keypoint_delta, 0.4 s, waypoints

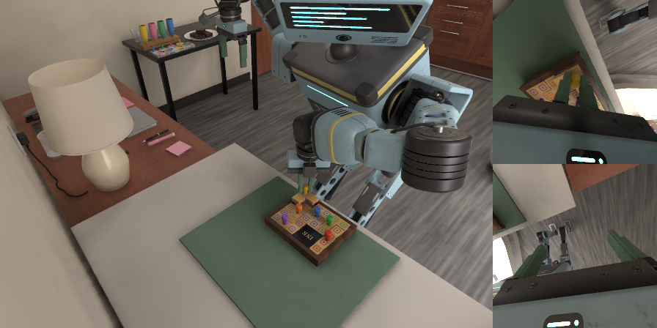R -60 378 1028, 0 100 0, -54 0 84, 110. L 142 636 672, 0 100 -1, 100 0 -4, 17. Base. Camera 714, -3 63 78, 100 5 0

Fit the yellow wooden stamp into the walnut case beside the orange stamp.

R500500500 L500508499484501503516501501 B500500500
